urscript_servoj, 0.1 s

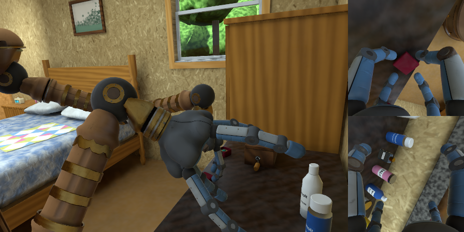R joints -104 -42 119 138 18 -98 66, 660 -491 238, 77 -33 -54, 22 -67 71, 195, tips 0 -110 179, 109 0 179, 0 109 179, -109 0 179. L joints 2 62 -60 73 53 -107 80, 737 -101 32, 0 0 -100, -92 -39 0, 68, tips 0 44 179, 43 0 179, 0 -43 179, -43 0 179. Torso joints 191. Camera 425 -836 473, 26 93 -27, 96 -29 -7
servoj([-1.8223, -0.7283, 2.0740, 2.4026, 0.3085, -1.7175, 1.1538]) # right
rq_move(0) # right
set_thumb([0.000, -0.110, 0.179]) # right
set_index([0.109, 0.000, 0.179]) # right
set_middle([0.000, 0.109, 0.179]) # right
set_ring([-0.109, 0.000, 0.179]) # right
servoj([0.0402, 1.0898, -1.0409, 1.2749, 0.9235, -1.8656, 1.4017]) # left
rq_move(167) # left
set_thumb([0.000, 0.044, 0.179]) # left
set_index([0.043, 0.000, 0.179]) # left
set_middle([0.000, -0.043, 0.179]) # left
set_ring([-0.043, 0.000, 0.179]) # left
set_torso([0.191])

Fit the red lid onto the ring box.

servoj([0.0406, 1.0789, -1.0449, 1.2718, 0.9136, -1.8543, 1.3975]) # left
rq_move(166) # left
set_thumb([0.000, 0.043, 0.179]) # left
set_index([0.044, 0.000, 0.178]) # left
set_middle([0.000, -0.044, 0.178]) # left
